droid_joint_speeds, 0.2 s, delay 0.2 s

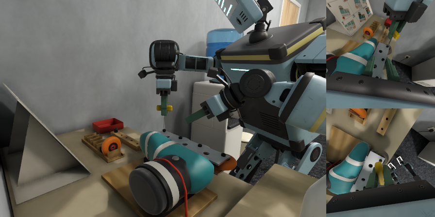R joints 121 8 -85 78 -88 96 96, 530 9 173, -1 0 -100, -43 -90 0, 15. L joints 78 60 -48 129 -104 52 4, 487 143 183, 44 -69 -58, -84 -54 1, 31. Torso joints 393. Base. Camera 770 632 357, -34 -91 -25, -94 35 1

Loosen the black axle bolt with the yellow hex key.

[0.00, 0.00, -0.02, 0.00, 0.00, -0.03, 1.84, 1.00, 0.00, 0.00, 0.00, 0.00, 0.00, 0.00, 0.00, 0.72, 0.000, 0.000, 0.000, 0.00]
